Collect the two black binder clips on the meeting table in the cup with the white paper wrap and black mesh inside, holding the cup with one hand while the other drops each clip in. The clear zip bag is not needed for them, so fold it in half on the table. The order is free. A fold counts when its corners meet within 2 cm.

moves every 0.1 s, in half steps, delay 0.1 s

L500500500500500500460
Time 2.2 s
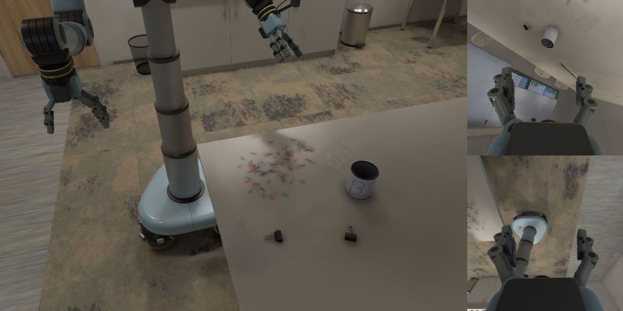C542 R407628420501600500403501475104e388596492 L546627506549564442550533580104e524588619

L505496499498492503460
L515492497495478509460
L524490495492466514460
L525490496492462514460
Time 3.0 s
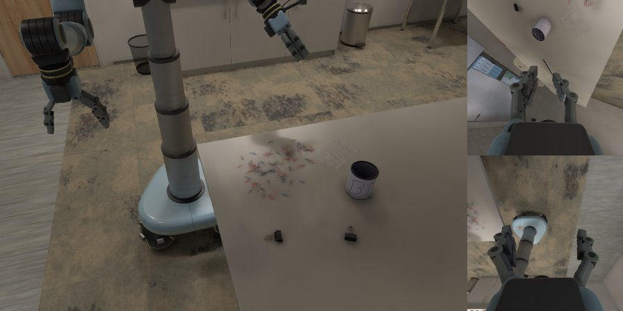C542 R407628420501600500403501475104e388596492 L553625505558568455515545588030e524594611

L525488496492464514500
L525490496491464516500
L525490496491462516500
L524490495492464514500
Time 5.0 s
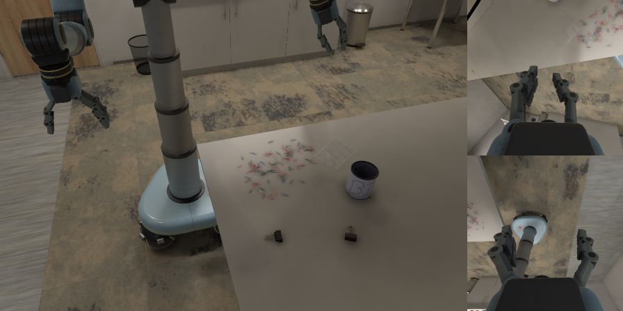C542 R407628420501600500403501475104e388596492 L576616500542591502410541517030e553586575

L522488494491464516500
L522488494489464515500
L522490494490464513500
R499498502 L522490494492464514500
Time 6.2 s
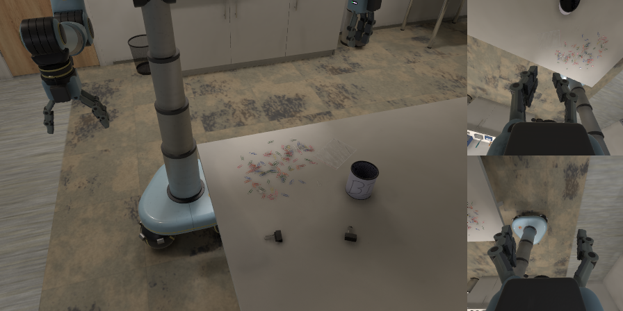C542 R407628420501600500403501475104e388596492 L589610495506600504420507440030e565572568

L516492496492472509500
hold
hold
hold
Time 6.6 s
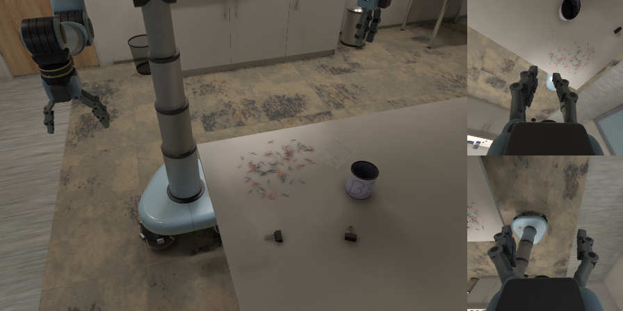C542 R407628420501600500403501475104e388596492 L592609494500600500431500428030e566569567

hold
hold
R500504500 L499502502
R500510500e500510500 L500510500e502508501
R499518502e500520500 L500518500499500502500e502518501
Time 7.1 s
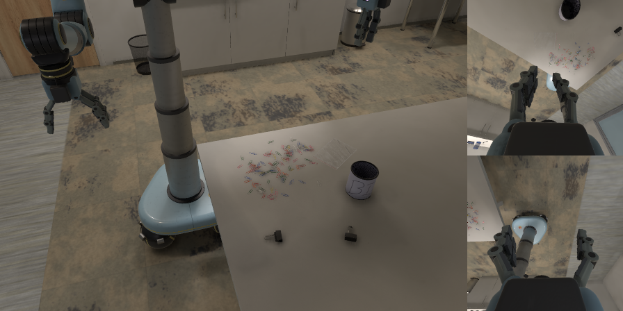C542 R407628420501600500403501475104e388596492 L592609494501600500430501428030e566569568

R499524502e500530500 L500526500e503528499
R500530500e500534500 L500530500e500532500
R500538500e500538500 L499538502e500540500
R500546500e500544500 L499544502e500544500
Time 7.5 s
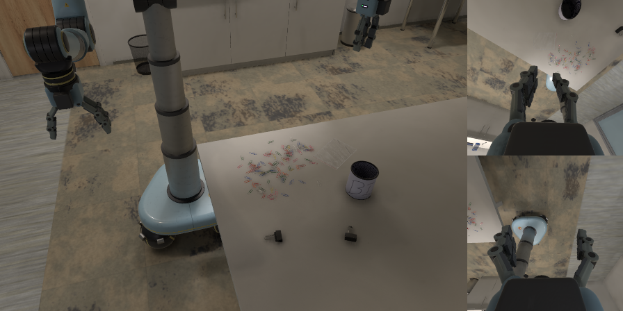C542 R407633420501600500403501475104e388602492 L592614494500600500430500428030e567574568

R499552502e499548502 L499550502e500548500
R499556502e498548503 L500556500e497550501
R500550500e499546502 L500550500e498548499
R500546500e500546500 L499546502e498546499
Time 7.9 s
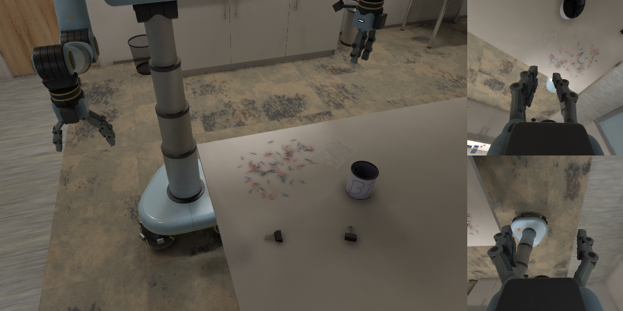C542 R407643420501600500403501475104e388611492 L592624494500600500430500428030e566583568

R500542500e500546500 L499542502e500544500
R499544502e500546500 L499544502e500544500
R499544502e500546500 L500544500e500544500
R499546502e500546500 L500544500e500546500
